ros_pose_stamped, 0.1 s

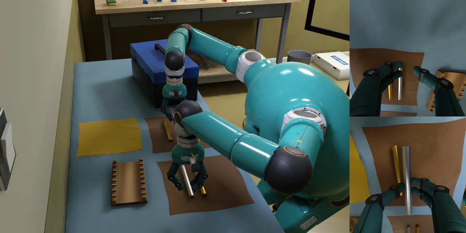R 406 -166 75, 0 0 -100, -100 -4 0, 10, tips 0 -14 145, 12 14 146, -12 14 146. L 419 246 90, 0 0 -100, 100 7 0, 21, tips 0 20 146, 12 -18 146, -12 -18 147. Base. Camera 548 1032 788, -10 -86 -51, -99 12 0
right_pose: {position: {x: 0.4062, y: -0.1655, z: 0.0746}, orientation: {x: 0.723, y: -0.691, z: 0.002, w: 0.000}}
right_gripper: {position: 0.0105}
right_thumb: {thumb_x: 0.0000, thumb_y: -0.0136, thumb_z: 0.1454}
right_index: {index_x: 0.0115, index_y: 0.0141, index_z: 0.1464}
right_middle: {middle_x: -0.0115, middle_y: 0.0138, middle_z: 0.1464}
left_pose: {position: {x: 0.4191, y: 0.2455, z: 0.0904}, orientation: {x: 0.683, y: 0.730, z: 0.001, w: 0.001}}
left_gripper: {position: 0.0211}
left_thumb: {thumb_x: 0.0000, thumb_y: 0.0198, thumb_z: 0.1459}
left_index: {index_x: 0.0115, index_y: -0.0183, index_z: 0.1463}
left_middle: {middle_x: -0.0115, middle_y: -0.0185, middle_z: 0.1466}
base: {forward: 0.0000, left: 0.0000, turn_left: 0.000}

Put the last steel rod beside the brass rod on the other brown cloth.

right_pose: {position: {x: 0.4009, y: -0.1719, z: 0.0636}, orientation: {x: 0.730, y: -0.683, z: 0.001, w: -0.001}}
right_gripper: {position: 0.0000}
right_thumb: {thumb_x: 0.0000, thumb_y: 0.0013, thumb_z: 0.1382}
right_index: {index_x: 0.0115, index_y: 0.0022, index_z: 0.1420}
right_middle: {middle_x: -0.0115, middle_y: 0.0009, middle_z: 0.1414}
left_pose: {position: {x: 0.4190, y: 0.2455, z: 0.0904}, orientation: {x: 0.683, y: 0.730, z: 0.001, w: 0.001}}
left_gripper: {position: 0.0214}
left_thumb: {thumb_x: 0.0000, thumb_y: 0.0198, thumb_z: 0.1460}
left_index: {index_x: 0.0115, index_y: -0.0179, index_z: 0.1462}
left_middle: {middle_x: -0.0115, middle_y: -0.0181, middle_z: 0.1465}
